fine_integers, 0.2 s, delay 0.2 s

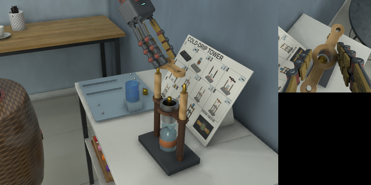R 534 -271 354, 26 -55 -80, -91 -42 -1, 53. Base. Camera 83 -908 664, 44 76 -48, 86 -51 -2
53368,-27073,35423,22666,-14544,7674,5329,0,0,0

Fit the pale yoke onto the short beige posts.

55063,-27364,33127,22617,-14517,7767,4368,3,-4,-1
